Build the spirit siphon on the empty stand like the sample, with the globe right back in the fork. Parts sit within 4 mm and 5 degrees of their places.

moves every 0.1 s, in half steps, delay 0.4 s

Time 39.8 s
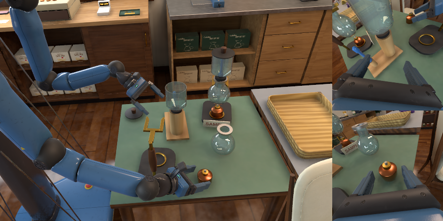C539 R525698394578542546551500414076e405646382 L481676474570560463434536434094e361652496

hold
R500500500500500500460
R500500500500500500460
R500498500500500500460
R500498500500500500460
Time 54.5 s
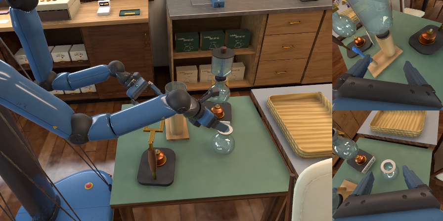C539 R540660426561571535550500413080e427634395 L481676474571560463434537434094e361652496

R540546524
R533538520
R523526514
R511512506
R502502502
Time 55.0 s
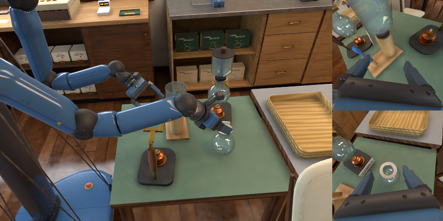C539 R547668430561571535550500413080e432630397 L481676474571560463434537434094e361652496

R498500500
hold
R500500500500500500460
R500500500500500500460
R500498500500500500460
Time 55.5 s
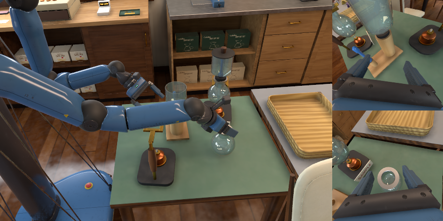C539 R552674433561571535550500413080e438624399 L481676474571560463434536434094e361652496

hold
hold
R500500500500500500460
R500500500500500500490
R500500500500500500490
R500500500500500500490
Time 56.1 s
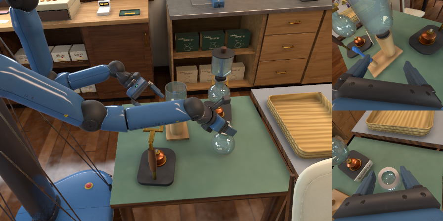C539 R552674433561571535550500413062e438624399 L481676474570560463434536434094e361652496

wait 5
R500476500
R498452498
R487428495500498500500
R471418488500494500500
R450420484500490498500
R432434485500490500500
